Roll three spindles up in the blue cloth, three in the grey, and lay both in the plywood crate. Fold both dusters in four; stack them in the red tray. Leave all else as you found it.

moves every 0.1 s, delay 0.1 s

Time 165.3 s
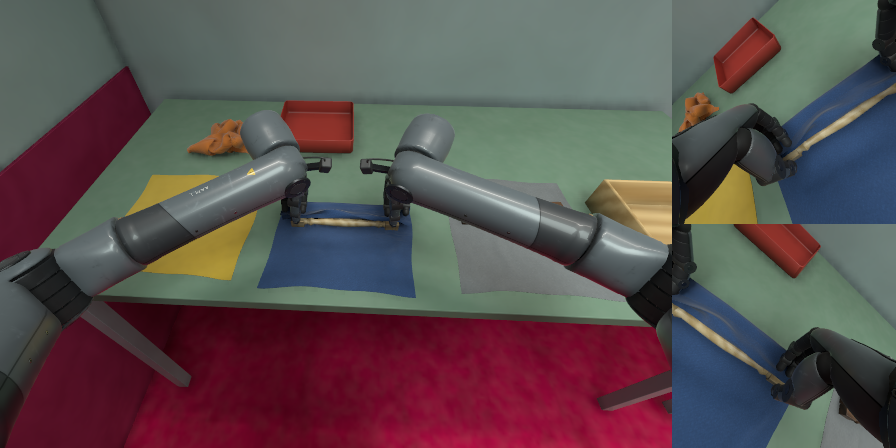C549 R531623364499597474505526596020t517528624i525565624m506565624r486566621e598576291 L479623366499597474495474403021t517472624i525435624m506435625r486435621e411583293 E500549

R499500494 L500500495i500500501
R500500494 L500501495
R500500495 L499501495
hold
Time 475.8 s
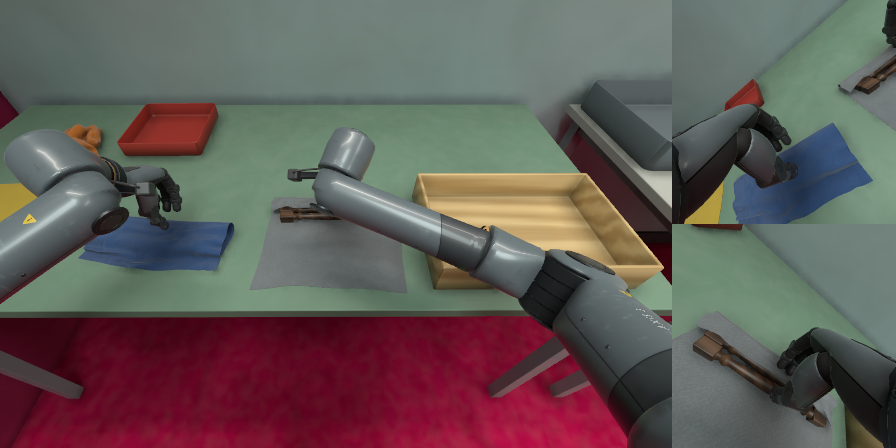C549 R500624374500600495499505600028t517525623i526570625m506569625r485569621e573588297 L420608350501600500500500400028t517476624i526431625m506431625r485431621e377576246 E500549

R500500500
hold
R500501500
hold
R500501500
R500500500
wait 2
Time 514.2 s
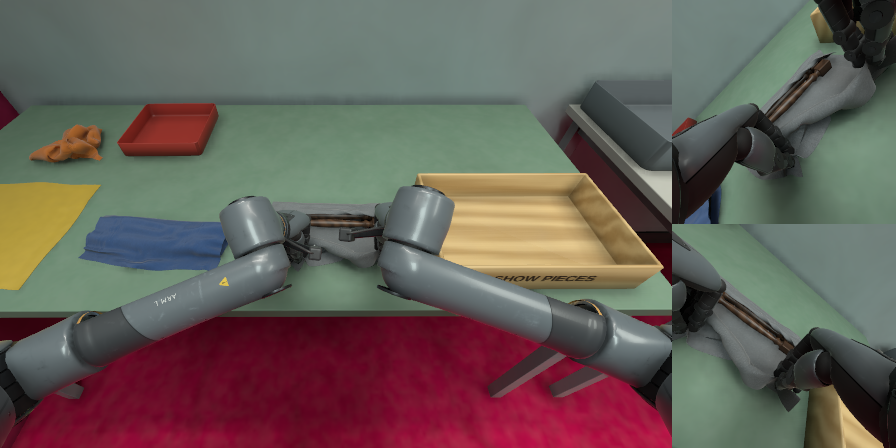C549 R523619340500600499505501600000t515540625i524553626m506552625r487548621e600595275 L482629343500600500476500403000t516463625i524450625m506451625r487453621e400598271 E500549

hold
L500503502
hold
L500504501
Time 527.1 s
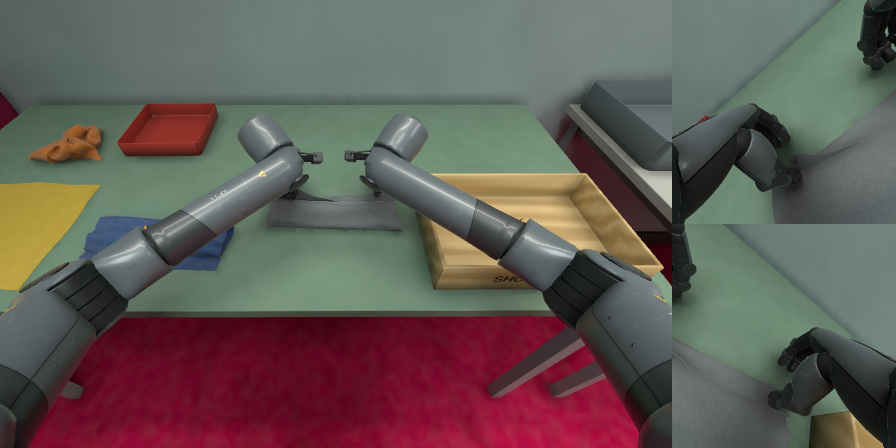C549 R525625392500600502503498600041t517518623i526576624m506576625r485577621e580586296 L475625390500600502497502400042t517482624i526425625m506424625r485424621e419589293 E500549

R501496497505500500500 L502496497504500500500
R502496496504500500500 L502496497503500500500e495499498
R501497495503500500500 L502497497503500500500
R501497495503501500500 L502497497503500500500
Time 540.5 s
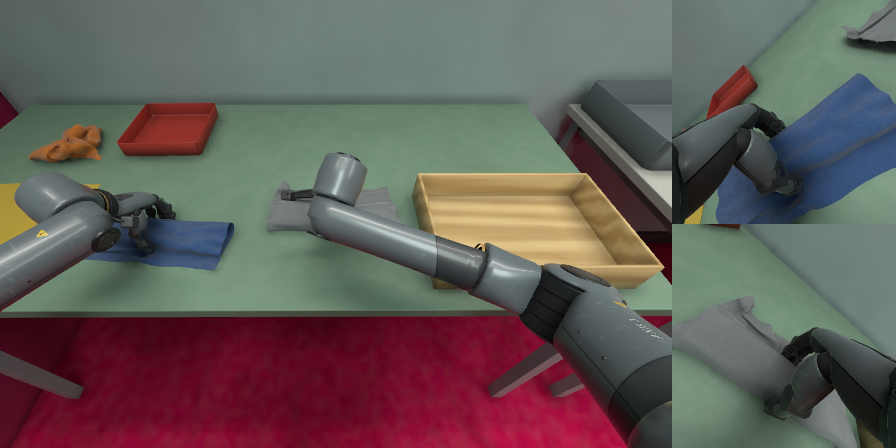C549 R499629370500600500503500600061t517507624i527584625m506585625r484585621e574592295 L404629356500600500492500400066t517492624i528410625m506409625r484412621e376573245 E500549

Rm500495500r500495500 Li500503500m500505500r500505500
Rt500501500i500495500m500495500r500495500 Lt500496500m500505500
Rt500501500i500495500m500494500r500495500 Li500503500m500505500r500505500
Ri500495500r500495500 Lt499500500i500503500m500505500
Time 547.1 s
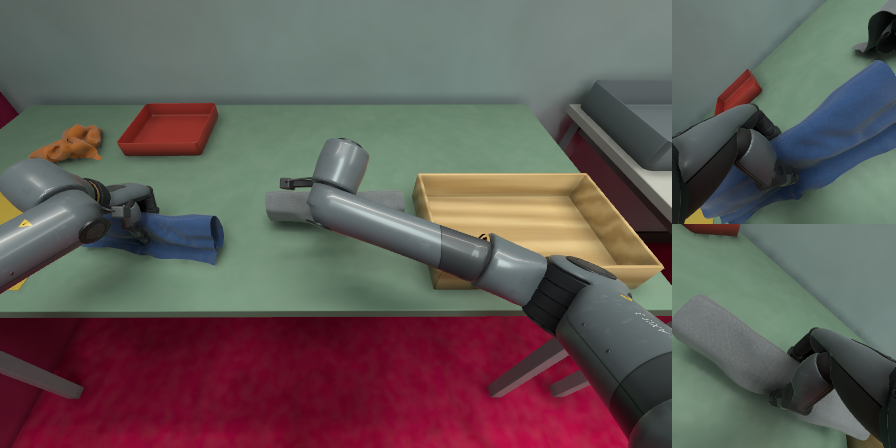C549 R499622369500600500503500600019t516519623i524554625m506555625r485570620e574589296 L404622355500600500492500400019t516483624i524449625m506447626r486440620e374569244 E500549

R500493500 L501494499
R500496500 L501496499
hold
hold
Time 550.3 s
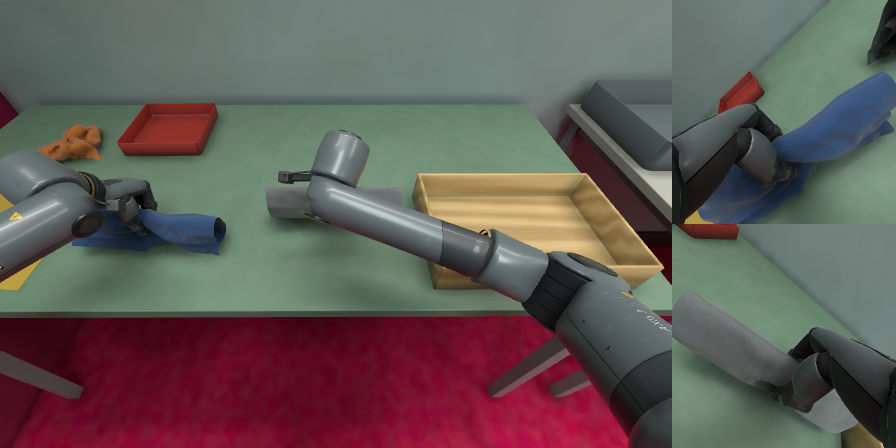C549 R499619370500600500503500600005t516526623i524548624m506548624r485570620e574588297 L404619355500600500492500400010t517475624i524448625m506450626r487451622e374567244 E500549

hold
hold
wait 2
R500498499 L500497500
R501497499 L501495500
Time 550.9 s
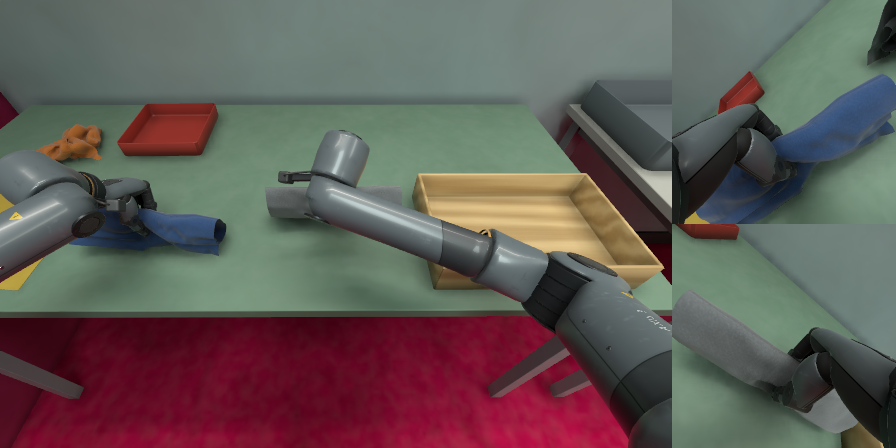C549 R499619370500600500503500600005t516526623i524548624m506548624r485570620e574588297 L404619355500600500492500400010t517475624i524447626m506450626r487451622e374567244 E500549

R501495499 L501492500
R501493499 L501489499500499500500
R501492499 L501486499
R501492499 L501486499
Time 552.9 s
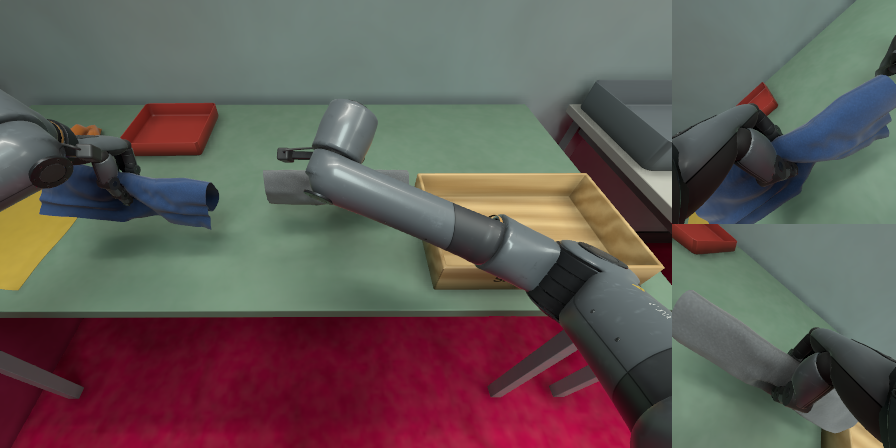C549 R500607368500600500502500600005t516526623i524548624m506548624r485570620e575585298 L406597355500600500495500400010t516475624i524447626m506450626r487451622e373557246 E500549

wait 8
R500499500
R500500501
R500501503501499500500
R500502504
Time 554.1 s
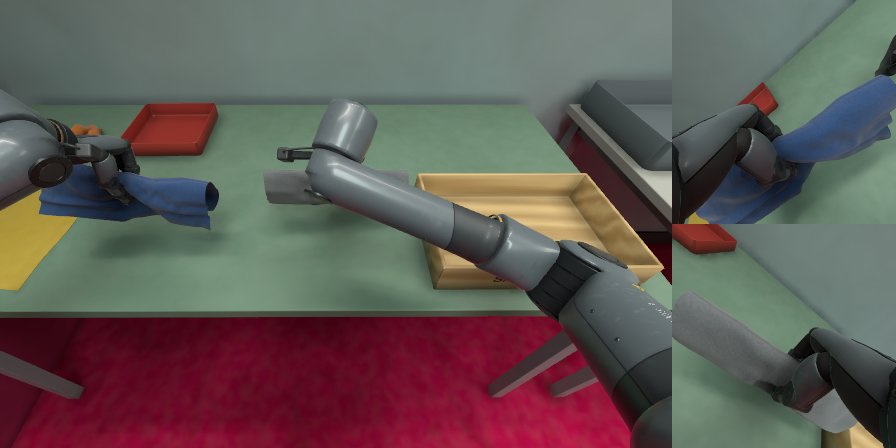C549 R500607368500600500502500600005t516526623i524548624m506548624r485570620e575585299 L406596355500600500495500400010t516475624i524447626m506450626r487451622e373557246 E500549

R501503504501500500500
R500503504
R500503504501500500500
R500502504502500500500
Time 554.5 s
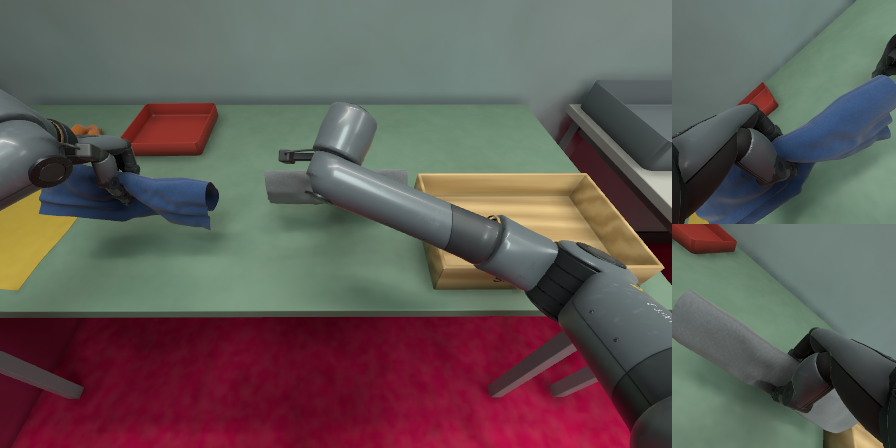C549 R500608370500600501501499600005t516526623i524548624m506548624r485570620e575585299 L406596355500600500495500400010t516475624i524447626m506450626r487451622e373557246 E500549

R501502504
R501503504501500500500
R500503504501500500500
R500503504501500500500
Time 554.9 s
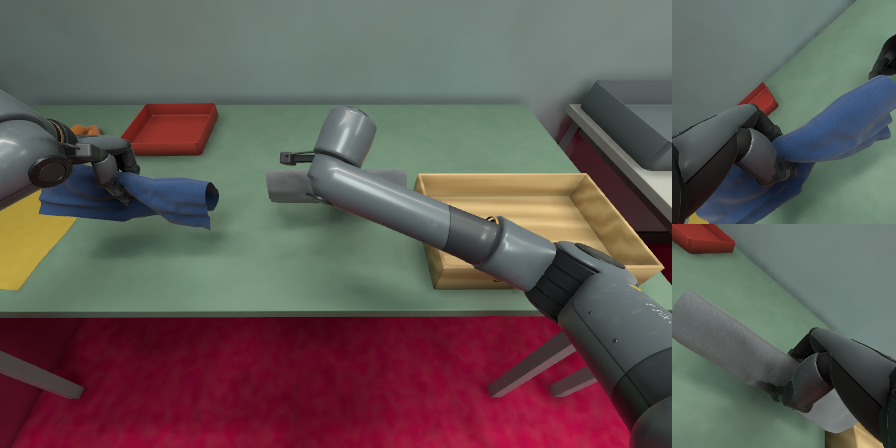C549 R500610372500600504501496600005t516526623i524548624m506548624r485570620e574585298 L406596355500600500495500400010t516475624i524447626m506450626r487451622e373557246 E500549

R500502504502500500500
R500502504
R501503503501500500500
R501503503501500500500
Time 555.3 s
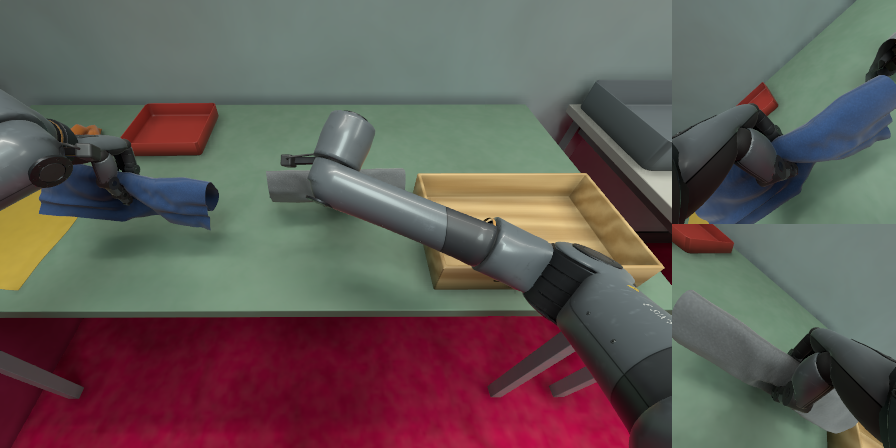C549 R500611374500600505501495600005t516526623i524548624m506548624r485570620e574586298 L406596355500600500495500400010t516475624i524447626m506450626r487451622e373557246 E500549

R500504503502500500500e502498501
R500504502
R500504502502500500500
R500505501502500500500
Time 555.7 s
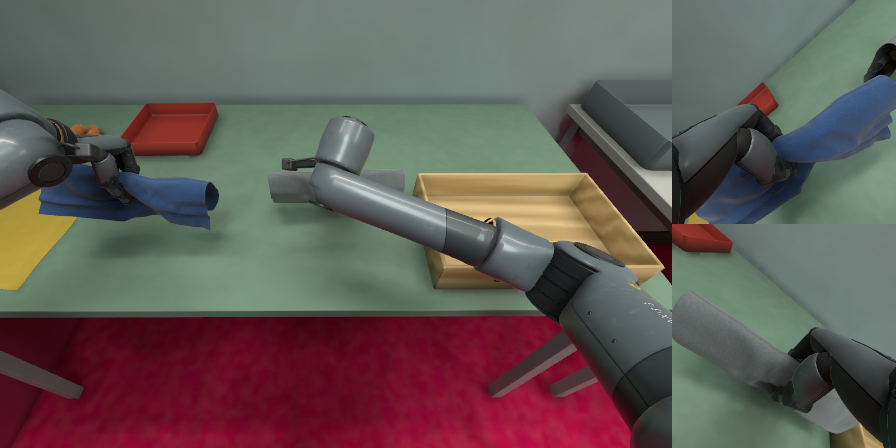C549 R500613376500600508501492600005t516526623i524548624m506548624r485570620e575585299 L406596355500600500495500400010t516475624i524447626m506450626r487451622e373557246 E500549

R500505500502500500500
R500505499502500500500
R500505499502500500500
R500505499502500500500
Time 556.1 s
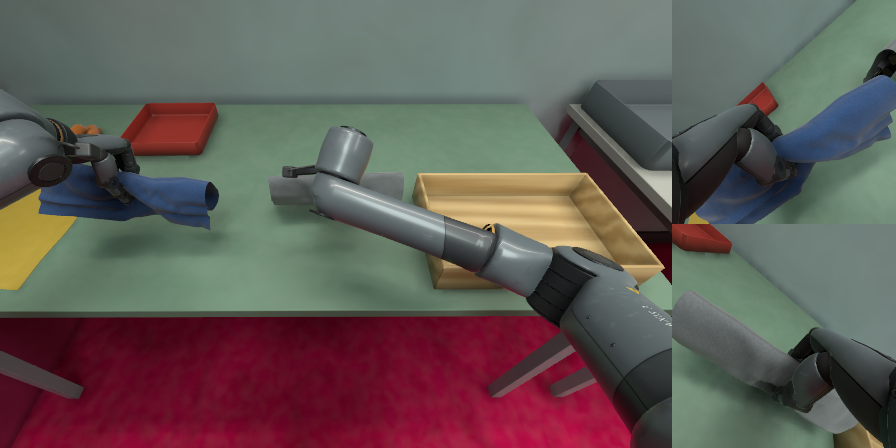C549 R500616376500599511501489599005t516526623i524548624m506548624r485570620e575586298 L406596355500600500495500400010t516475624i524447626m506450626r487451622e373557246 E500549

R500505499503500500500
R501505498
R501505497502500500500
R500504497503500500500
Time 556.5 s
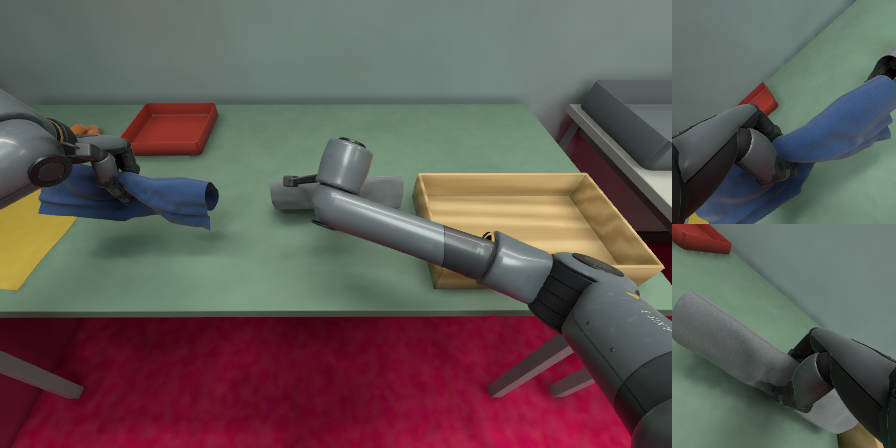C549 R500618376500599514501486599005t516526623i524548624m506548624r485570620e576588296 L406596355500600500495500400010t516475624i524447626m506450626r487451622e373557246 E500549

R499504497503500500500
R500504496504500500500
R501504495504500500500
R501504495504500500500
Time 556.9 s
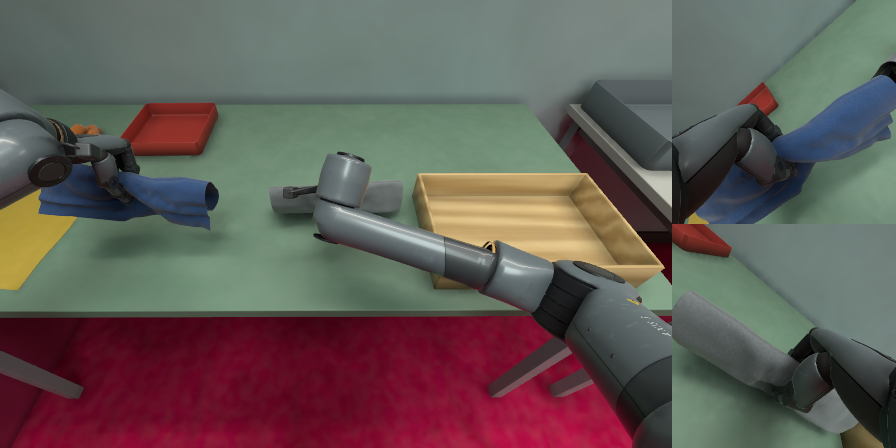C549 R500620374501598519501481598005t516526623i524548624m506548624r485570620e577590295 L406596355500600500495500400010t516475624i524447626m506450626r487451622e373557246 E500549

R500504495504500500500
R500503495504500500500
R500502495504500500500
R500503494504500500500
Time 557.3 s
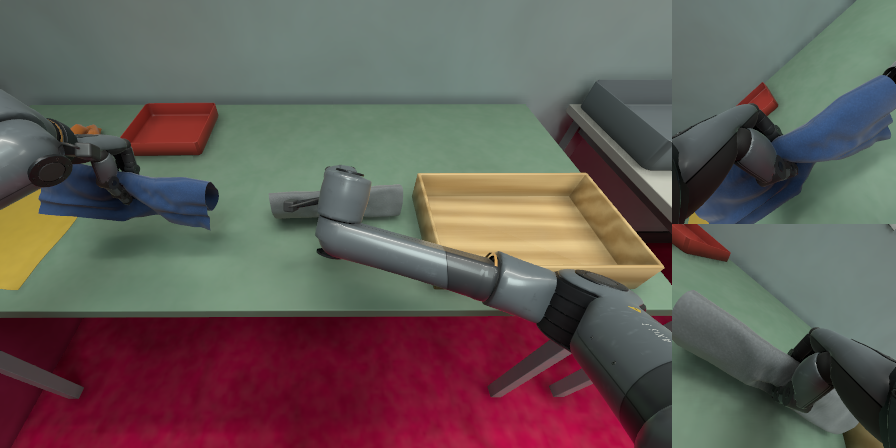C549 R500622373501597525501475597005t516526623i524548624m506548624r485570620e578592293 L406596355500600500495500400010t516475624i524447626m506450626r487451622e373557246 E500549

R500503494503500500500
R500503494503500500500
R500502494504500500500
R501502494504500500500
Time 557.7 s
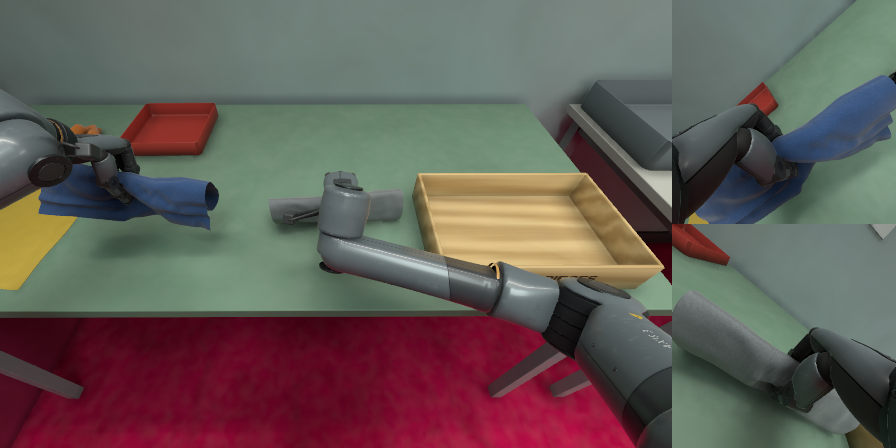C549 R500623370501595530501469595005t516526623i524548624m506548624r485570620e580594291 L406596355500600500495500400010t516475624i524447626m506450626r487451622e373557246 E500549

R501502494504500500500
R500502494504500500500
R500503494504500500500
R501504495504500500500m500497499
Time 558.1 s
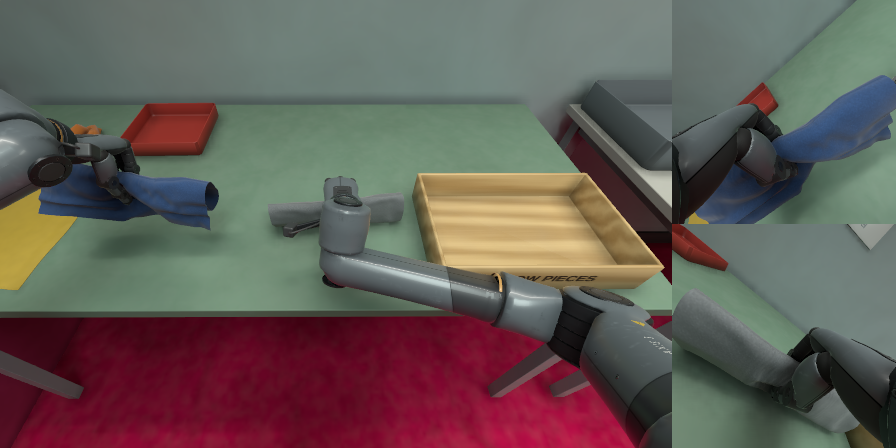C549 R500624368501593537501463593006t516526623i524548624m506548624r485570620e581595289 L406596355500600500495500400010t516475624i524447626m506450626r487451622e373557246 E500549

R500500500500500500500
R500500502499500500500
hold
hold
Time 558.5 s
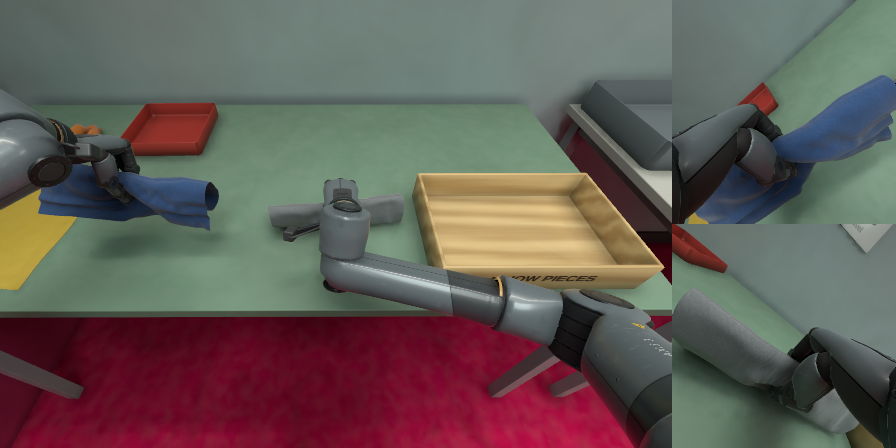C549 R500624368501592538501462592005t516526623i524548624m506548624r485570620e581596288 L406596355500600500495500400010t516475624i524447626m506450626r487451622e373557246 E500549

hold
hold
hold
hold
hold
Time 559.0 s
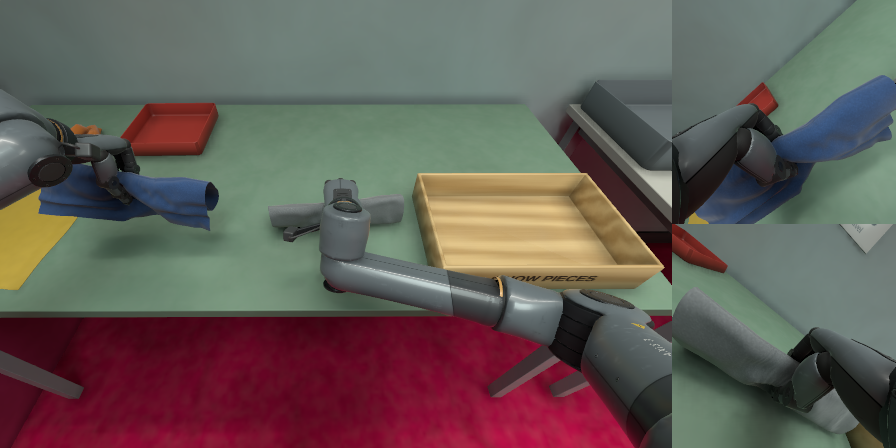C549 R500624368501592538501462592006t516526623i524548624m506548624r485570620e581596288 L406596355500600500495500400010t516475624i524447626m506450626r487451622e373557246 E500549

hold
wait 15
R501502501501500500500t502512498i499494498m500498499r500500501
Rt502501500i501508502m500512502r499507502
R501501500t501483502i503532504m500530504r498517502
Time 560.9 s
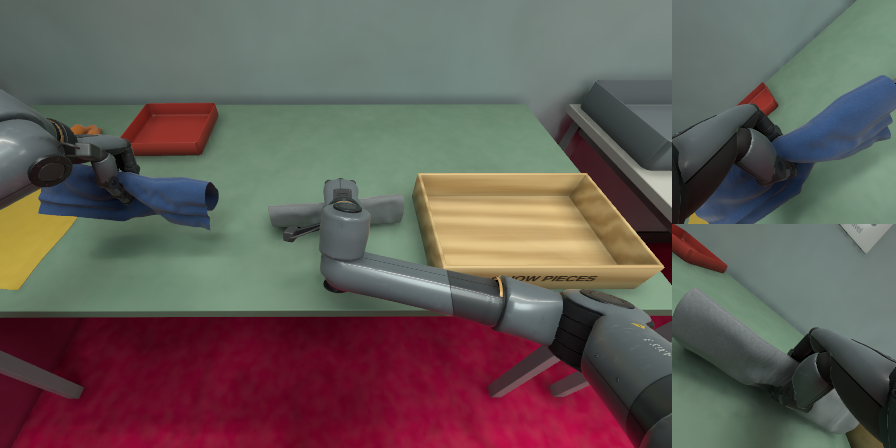C549 R500624368501592539501461592006t516526623i524549624m506548624r485570620e582596288 L406596355500600500495500400010t516475624i524447626m506450626r487451622e373557246 E500549

R500500500t501472501i504541502m500545501r498523500
Rt500472499i504537498m500535498r498519499
R500498499t500484498
R500498499499500500500t500494499m500507498
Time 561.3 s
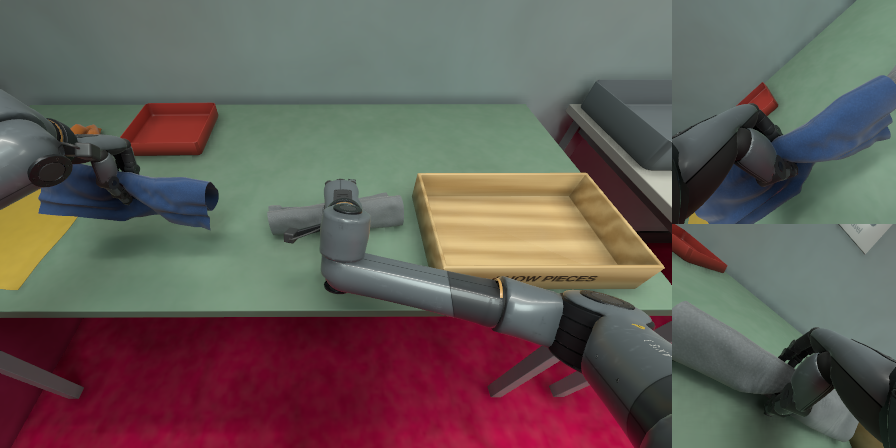C549 R500624368501592539501461592071t517502624i527588627m506590626r483593622e582596288 L406596355500600500495500400010t516475624i524447626m506450626r487451622e373557246 E500549

R500499499t500499500
R500499499499500501500
R500500499498500501500
R500500499498500500500
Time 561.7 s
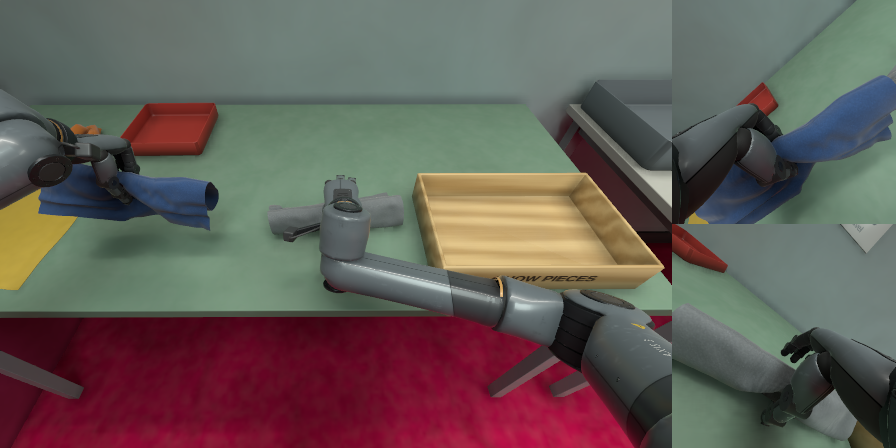C549 R500624367500593538501462593084t517496623i528597625m506597624r483597621e582596288 L406596355500600500495500400010t516475624i524447626m506450626r487451622e373557246 E500549

R500500499498500500500
R500500499498500500500
R500500499498500500500
R501500499498500500500
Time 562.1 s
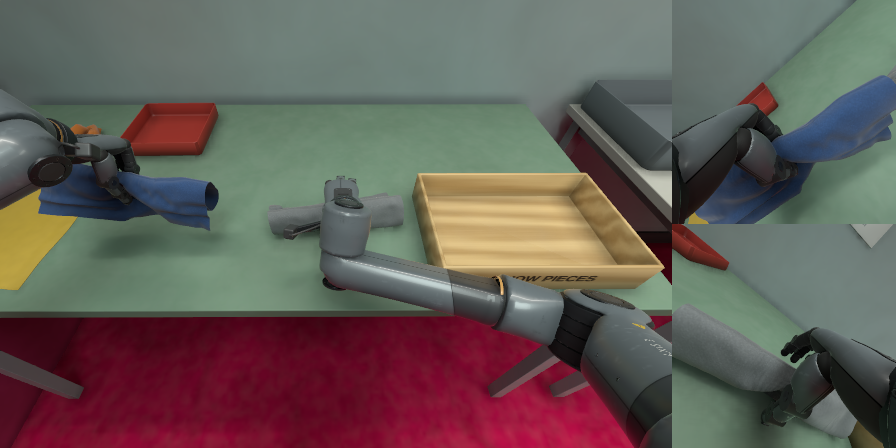C549 R500624367500594535501465594084t517496623i528597625m506597624r483597621e581596288 L406596355500600500495500400010t516475624i524447626m506450626r487451622e373557246 E500549

R501500499498500500500
R500500499498500500500
R500500499498500500500
hold
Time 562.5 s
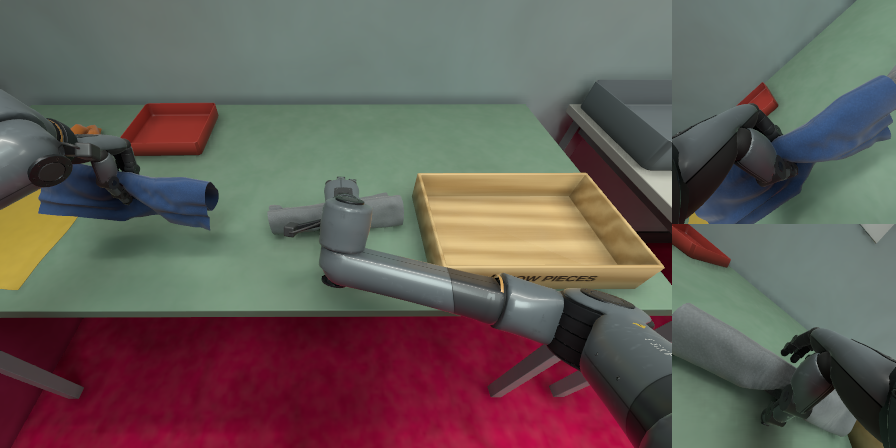C549 R500624367500595532501468595084t517496623i528597625m506597624r483597621e581596288 L406596355500600500495500400010t516475624i524447626m506450626r487451622e373557246 E500549

R500500500499500500500
R500500500498500500500
R500500499498500500500
hold
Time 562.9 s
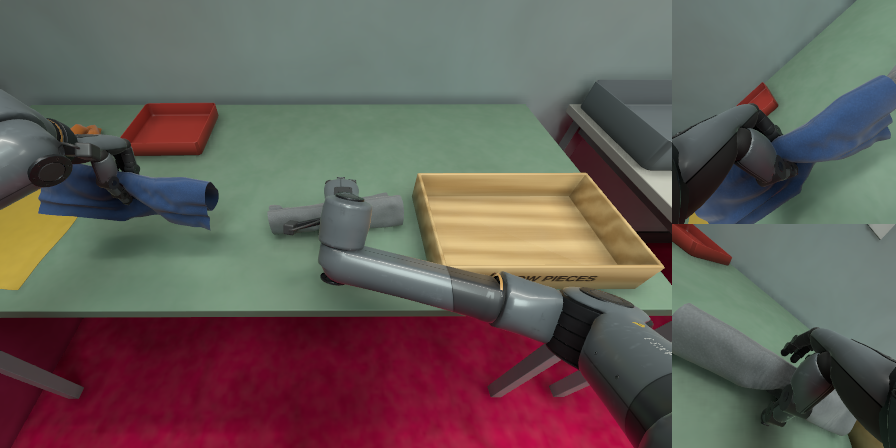C549 R500624367500596530501470596084t517496623i528597625m506597624r483597621e581596289 L406596355500600500495500400010t516475624i524447626m506450626r487451622e373557246 E500549

R500500500499500500500
R500500500498500500500
R500500500498500500500
R500500499498500500500
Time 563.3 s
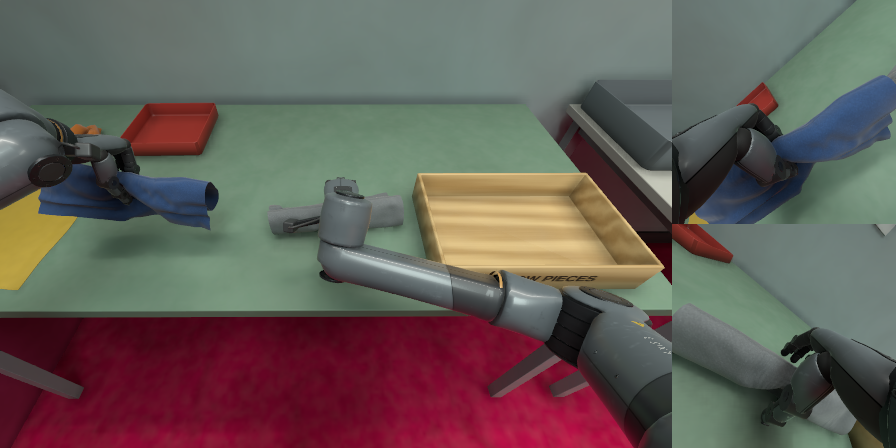C549 R500625366500596527501473596084t517496623i528597625m506597624r483597621e581595289 L406596355500600500495500400010t516475624i524447626m506450626r487451622e373557246 E500549

hold
hold
R501500500
hold
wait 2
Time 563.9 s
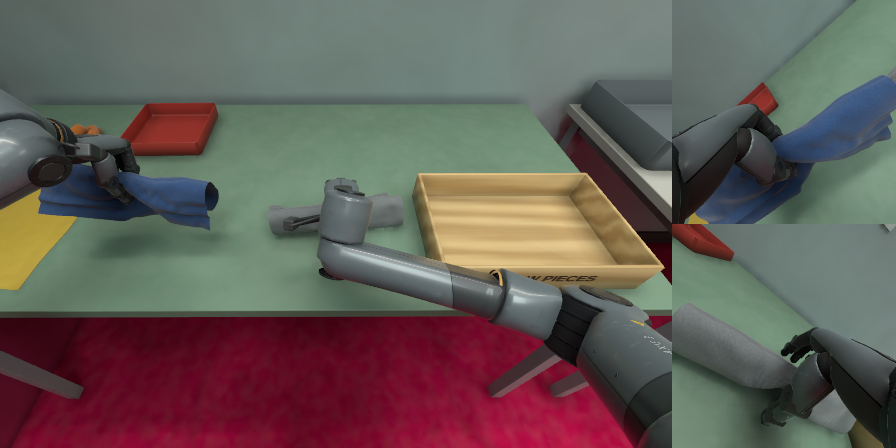C549 R500625366500597526501474597084t517496623i528597625m506597624r483597621e580595289 L406596355500600500495500400010t516475624i524447626m506450626r487451622e373557246 E500549

R500499500
R500498499
R500495499
R500492499
R500490499
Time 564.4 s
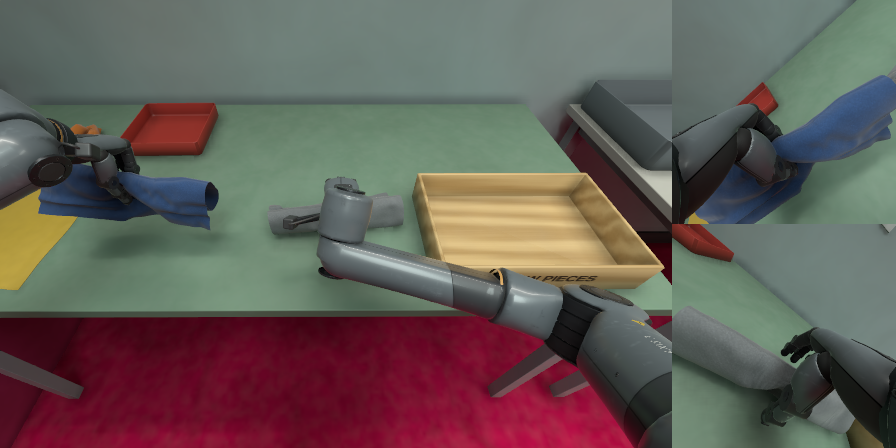C549 R500623366500597526501474597084t517496623i528597625m506597624r483597621e580595289 L406596355500600500495500400010t516475624i524447626m506450626r487451622e373557246 E500549

R500490499
R502489499499500500500
R504487499498500500500
R507485498498500500500e506492503
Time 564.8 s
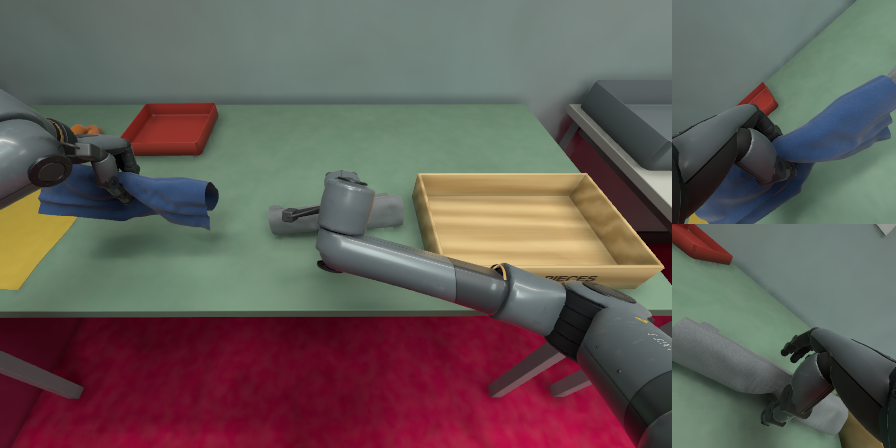C549 R501619365500597525501475597084t517497623i528597625m506597624r483597621e581594290 L406596355500600500495500400010t516475624i524447626m506450626r487451622e373557246 E500549

R511484496497500500500
R514482495495500500500
R516482494494499500500
R517481495494499500500
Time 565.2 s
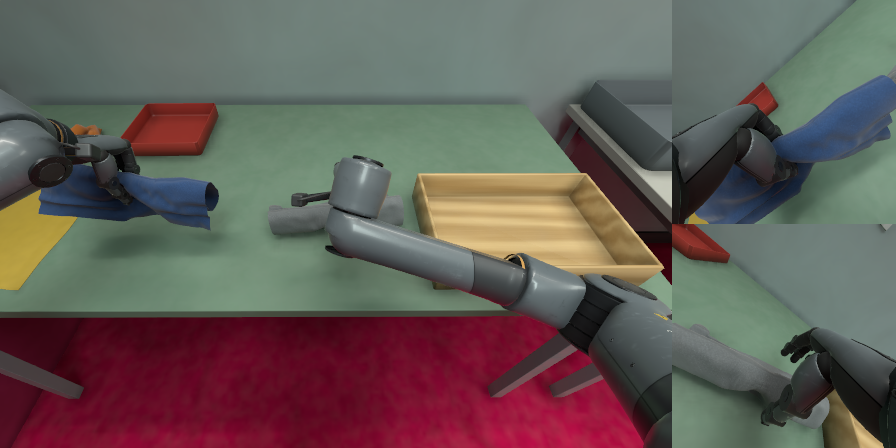C549 R505612364500598519501481598084t517497623i528597625m506597624r483597621e584591290 L406596355500600500495500400010t516475624i524447626m506450626r487451622e373557246 E500549

R518482495494500500500
R516483495495500500500
R514485495495500499500
R510489497
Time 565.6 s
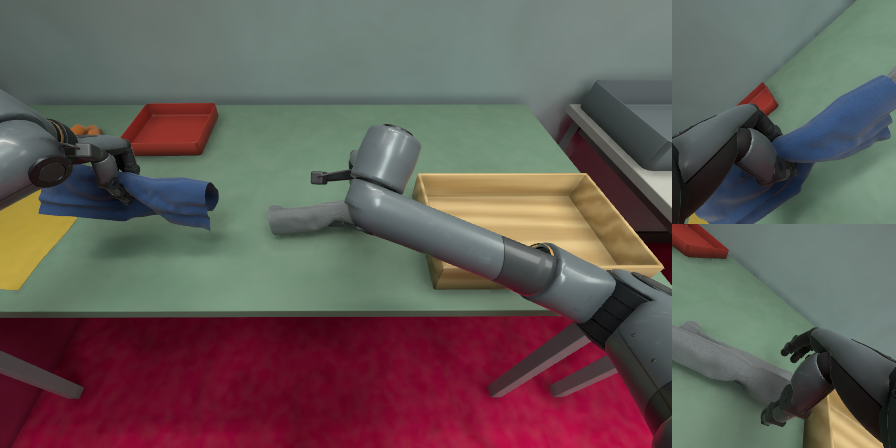C549 R513604361500599511500489599084t517497623i528597625m506597624r483597621e589589290 L406596355500600500495500400010t516475624i524447626m506450626r487451622e373557246 E500549

R506494498498500500500
hold
R500499500
hold
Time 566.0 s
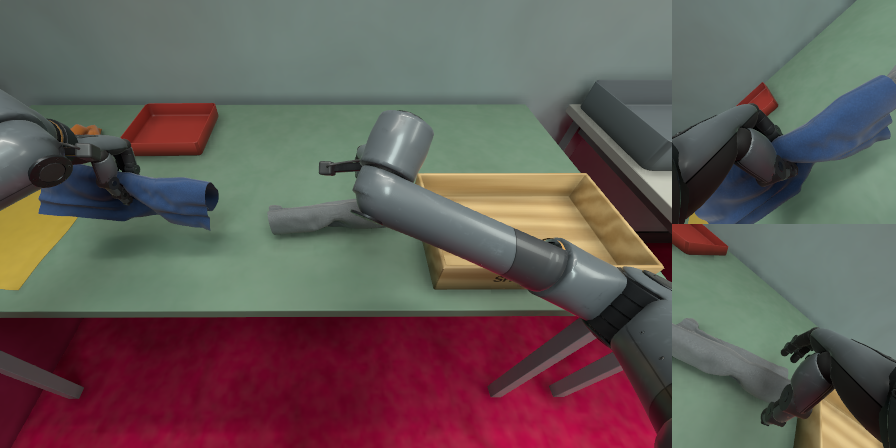C549 R515602360500600508500492600084t517497623i528597625m506597624r483597621e590587290 L406596355500600500495500400010t516475624i524447626m506450626r487451622e373557246 E500549

hold
R500500499500499500500 L502499500500501500500
R500500499501498500500 L505498501500502500500
R500500499502497501500 L508497502500503500500
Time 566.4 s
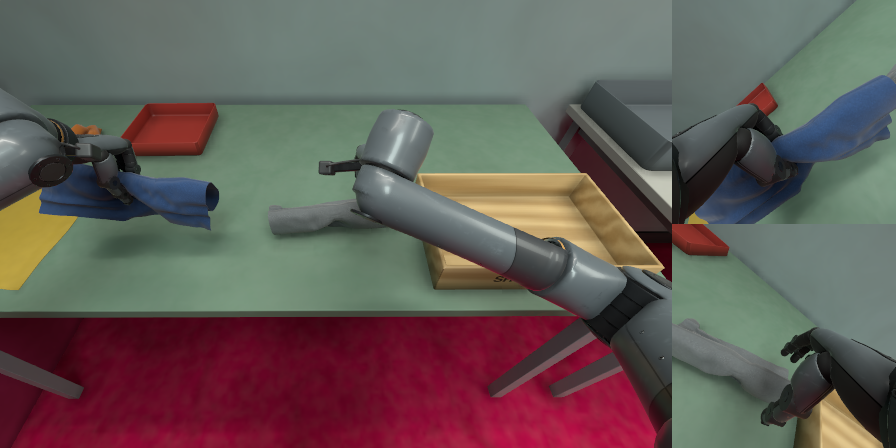C549 R515602360500600508499492600084t517497623i528597625m506597624r483597621e590587290 L407596355500600500494500400010t516475624i524447626m506450626r487451622e373557246 E500549

R499500499503496501500 L512497503500504500500
R499500499504495501500 L515497503500505500500
R499500498504494501500 L516496504500506500500
R499500498504494502500 L517496504500507500500
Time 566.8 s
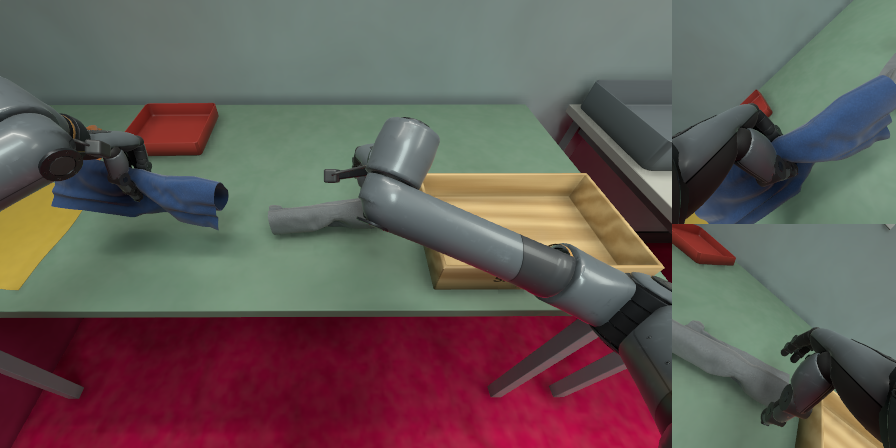C549 R514602360498599513492487599084t517497623i528597625m506597624r483597621e592588288 L412595357500600500488499401010t516475624i524447626m506450626r487451622e373558249 E500549

R498500498505494502500e509499494 L517495504500507500500
R498500499505494502500 L517496504500507499500
R498500498504494502500 L517496504500506499500
R499500498504494501500 L517496504500506500500
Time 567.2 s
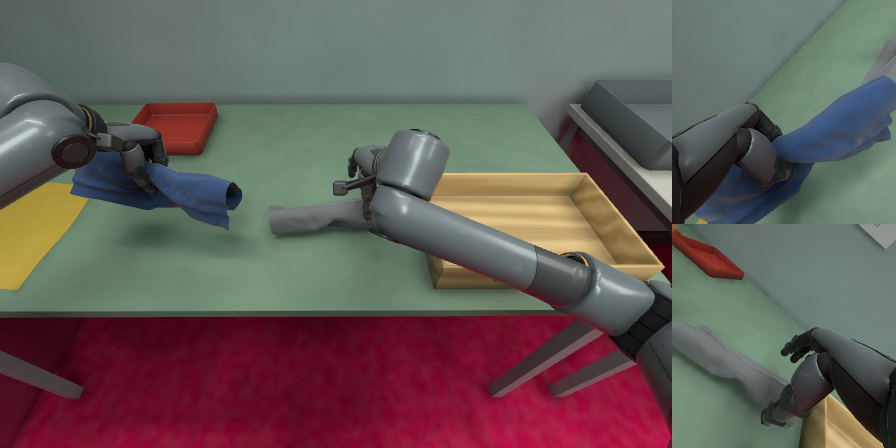C549 R513602360494598520484480597084t517497623i528597625m506597624r483597621e596588285 L419593359500600499477499403010t516475624i524447626m506450626r487451622e375560254 E500549

R499500498504494501500 L517495504500507500500
R498500498504494502500 L517496504500507500500
R498500499504494502500 L517496504501506500500
R499500499505494502500 L517496504500506499500
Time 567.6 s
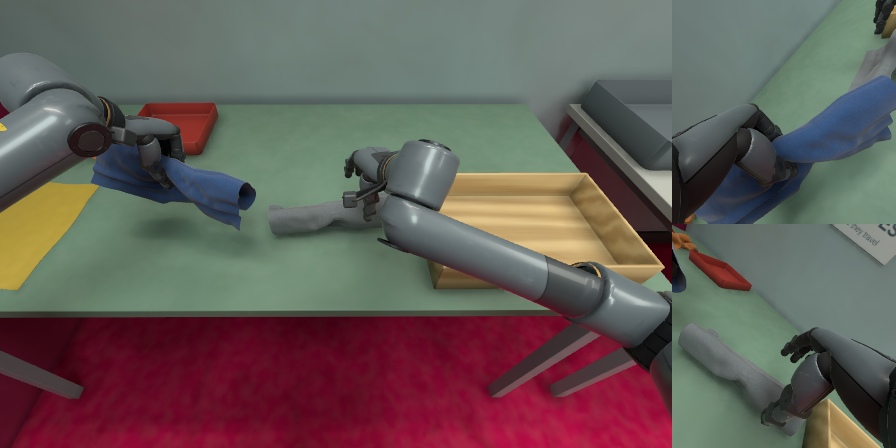C549 R512602359490596525475474593084t517497623i528597625m506597624r483597621e599588282 L427592361500600500468499405010t516475624i524447626m506450626r487451622e377563259 E500549

R499500498505494502500 L517496504500507499500
R499500498504494501500 L517496504500507500500
R499500499504494501500 L517496504500506500500
R498500499504494502500 L518496504500506500500
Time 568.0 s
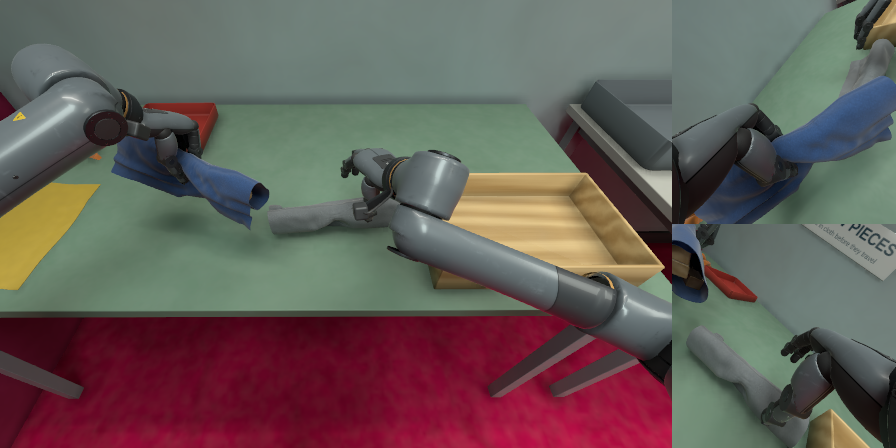C549 R511602359486594530467467589084t517497623i528597625m506597624r483597621e602589279 L434590363500600500459500409010t516475624i524447626m506450626r487451622e379564265 E500549

R498500498505494502500 L517496504500507500500
R499500498505494502500 L517496504500507500500
R499500499504494502500 L517495504501506500500
R499500499504494501500 L517495504501506500500
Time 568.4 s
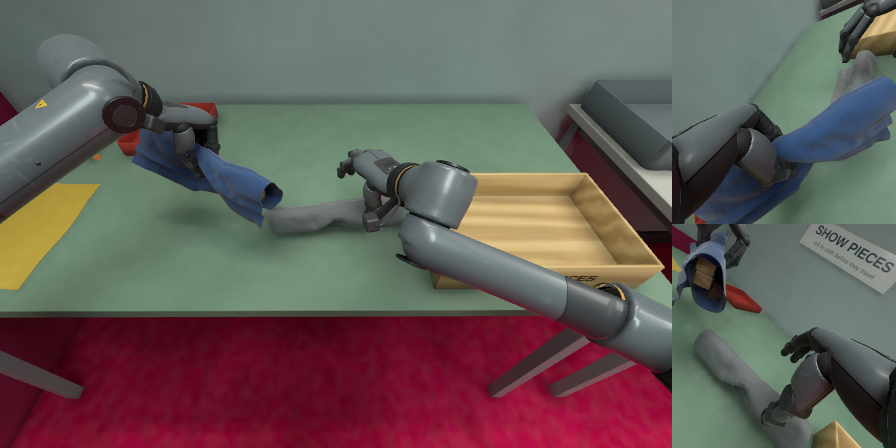C549 R510601358480592535460460583084t517497623i528597625m506597624r483597621e604589275 L442589364500600500450499414010t516475624i524447626m506450626r487451622e382566271 E500549

R499500499504494501500 L516496504500506500500
R499500499504494502500 L517496505500507499500
R499500499504494502500 L517496504500507499500
R499501498504495501500 L515497503500506500500
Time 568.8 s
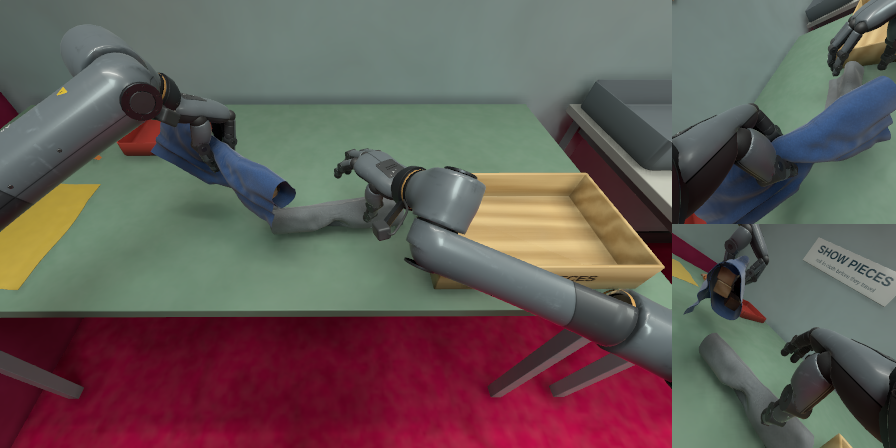C549 R510601358475589538454454576084t517497623i528597625m506597624r483597621e606589273 L450587367500600500441500419010t516475624i524447626m506450626r487451622e386567276 E500549

R499500498504496501500 L513496503500505500500
R499500499502497501500 L509497502500503500500
R499500500501498501500 L506498501500502500500
hold
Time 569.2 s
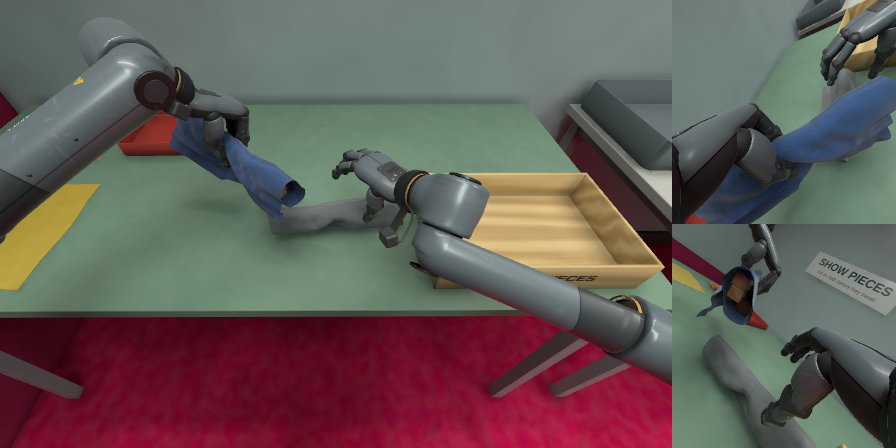C549 R509602358472587541450450571084t517497623i528597625m506597624r483597621e608589271 L454586368500600500436500423010t516475624i524447626m506450626r487451622e389567280 E500549

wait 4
Rt500501500m500499500
R503499499t500507500i499494500m500493500r500495500
R506498498499501499500t500512500i499489500m500488500r501489500
R512496496498503499500t500512500i499489500m500488500r501489500 L500499500500499500500
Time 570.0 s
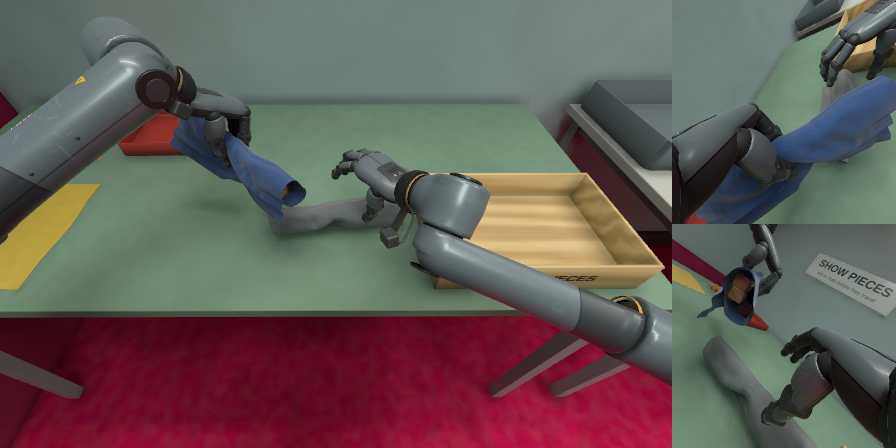C549 R509601358471587541450450571080t517499624i528595625m506595624r483596621e608589270 L455586368500600500436500423010t516475624i524447626m506450626r487451622e389567281 E500549

R518494495497505498500t500512500i499489500m500488500r501489500
R522492494496506497500t500511500i499489500m500489500r501489500e514483494 L500499499500499500500
R524491494495507498500t500502500i500499500m500499500r501493500
R526491494495507498500t500506500i500497500m500499500r501494500 L500500500500499500500
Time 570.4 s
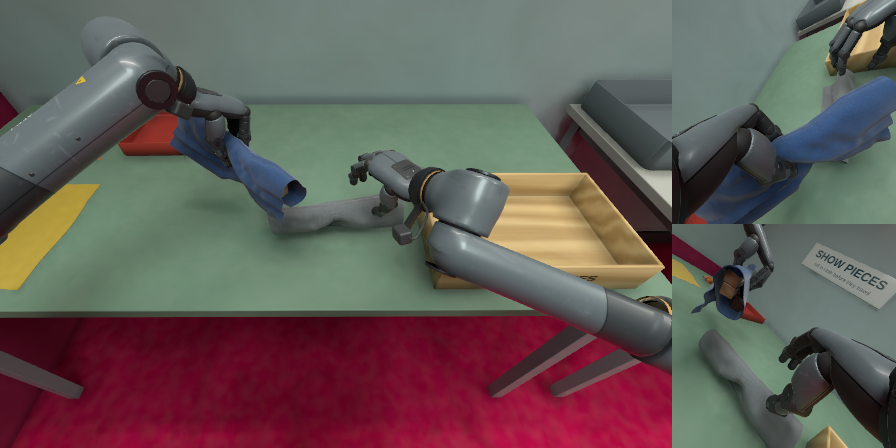C549 R517599356476589539454455576049t517514624i527580625m506579624r484581621e612584268 L455586368500600500437500423010t516475624i524447626m506450626r487451622e389567281 E500549

R526492493494507497500t500501500i500496500m500497500
R526492493494507497500t500503500 L501499500500499500500
R526491494495507497500t500504500m500498500 L501499500500498500500
R524492494495506497500t500501500m500499500 L501499500500498500500
